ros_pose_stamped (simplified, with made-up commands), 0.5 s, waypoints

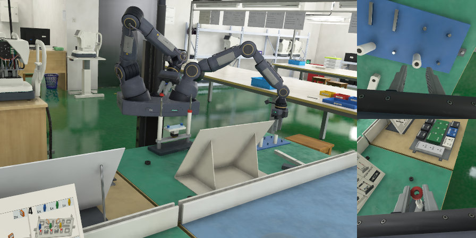R 369 -68 1069, 51 -49 -71, -69 -72 0, 23. L 320 658 853, 0 0 -100, -47 88 0, 37. Base. Camera 1974 -493 1389, -92 30 -26, 29 95 7
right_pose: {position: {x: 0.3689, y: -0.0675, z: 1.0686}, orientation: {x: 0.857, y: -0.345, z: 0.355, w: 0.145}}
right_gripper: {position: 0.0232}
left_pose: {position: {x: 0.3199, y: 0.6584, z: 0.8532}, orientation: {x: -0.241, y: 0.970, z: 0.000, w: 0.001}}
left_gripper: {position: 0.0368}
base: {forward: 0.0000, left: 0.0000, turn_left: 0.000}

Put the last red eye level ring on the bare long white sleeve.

right_pose: {position: {x: 0.3677, y: -0.0674, z: 1.0425}, orientation: {x: 0.857, y: -0.345, z: 0.354, w: 0.146}}
right_gripper: {position: 0.0000}
left_pose: {position: {x: 0.3201, y: 0.6583, z: 0.8532}, orientation: {x: -0.241, y: 0.970, z: 0.000, w: 0.001}}
base: {forward: 0.0000, left: -0.0001, turn_left: 0.000}
